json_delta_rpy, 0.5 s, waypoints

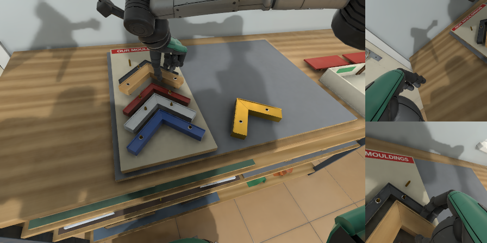R 605 -115 867, 1 3 -100, 71 -70 -1, 27, tips 15 27 124, 24 68 125, 6 68 125, -10 42 56, -22 41 51. L 425 233 1020, 0 0 -100, -100 0 0, 96, tips 15 12 123, 21 -106 124, 4 -106 125, -12 -107 122, -28 -104 102. Base. Head -17 37. Camera 194 -26 1172, 58 -23 -78, -28 -96 8

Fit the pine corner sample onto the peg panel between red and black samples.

{"right": {"position": {"x": -0.6, "y": -0.2, "z": -16.6}, "grip": 0.14, "thumb": {"thumb_x": 0.0, "thumb_y": 2.4, "thumb_z": -0.5}, "index": {"index_x": 0.0, "index_y": -1.0, "index_z": 0.0}, "middle": {"middle_x": 0.0, "middle_y": -1.1, "middle_z": -0.1}, "ring": {"ring_x": -0.1, "ring_y": 0.2, "ring_z": -0.2}, "little": {"little_x": 0.3, "little_y": 0.0, "little_z": 0.0}}, "left": {"position": {"x": 0.1, "y": -0.2, "z": -0.1}}, "base": {"forward": 0.0, "left": -0.2, "turn_left": 0.0}, "head": {"pan": 0.1, "tilt": 0.0}}
